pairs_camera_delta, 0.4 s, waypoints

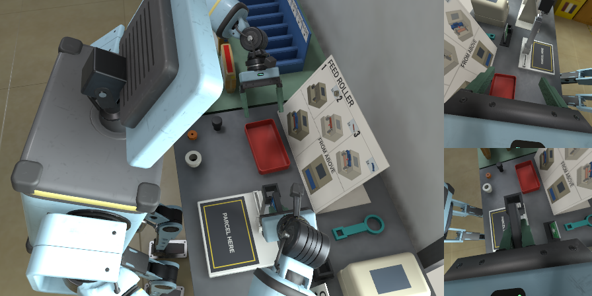R 133 152 886, -10 -13 99, 98 -16 8, 14. L 125 -110 1092, 15 98 13, -98 16 -8, 94. Base. Camera 1875, -1 -52 -85

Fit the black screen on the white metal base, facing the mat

R: position x=+0 y=+6 z=+9 rotation rx=-0.2 ry=+0.2 rz=-0.1 grip=-13 | L: position x=+0 y=+0 z=+0 | base forward=+0 left=+0 turn_left=+0.0
